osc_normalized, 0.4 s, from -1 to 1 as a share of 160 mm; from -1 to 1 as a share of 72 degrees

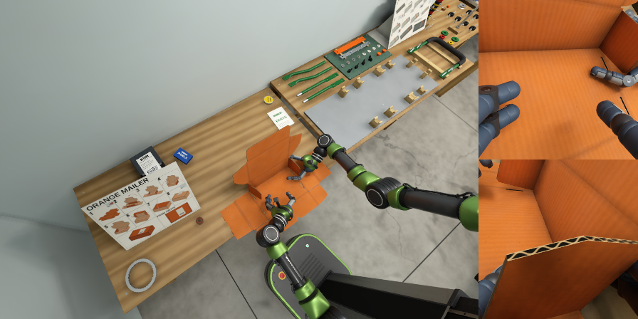R 576 -174 847, 49 81 -33, 87 -40 30, 70, tips 0 -43 146, 12 44 147, -12 43 146. L 507 -23 892, 51 -58 -64, -51 -80 32, 69, tips 0 44 145, 12 -42 147, -12 -43 147. Base. Camera 480 323 1885, 27 -31 -91, -69 -73 5

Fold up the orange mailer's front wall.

[-0.002, 0.000, 0.002, 0.000, 0.000, 0.000, -0.35, 0.000, -0.006, -0.003, 0.000, 0.000, 0.000, 0.000, 0.000, 0.000, -0.466, -0.070, 0.089, -0.310, 0.219, 0.249, -0.10, 0.000, 0.000, 0.000, 0.000, -0.007, 0.001, 0.000, 0.000, 0.000, 0.000, 0.000, 0.000]
